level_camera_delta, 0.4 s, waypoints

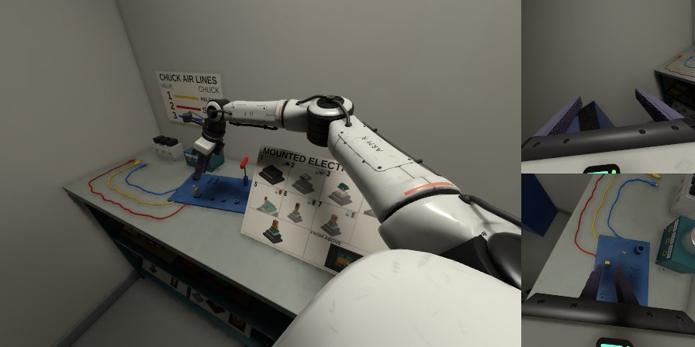R -226 362 543, -42 90 11, 22 -1 98, 31. L -584 37 -172, -78 27 56, 62 34 71, 128. Base. Head -42 34. Camera 1376, 0 56 83, 100 0 0

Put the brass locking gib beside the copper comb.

R477590505498497499500 L501500500500500500500 B500500500 E500500
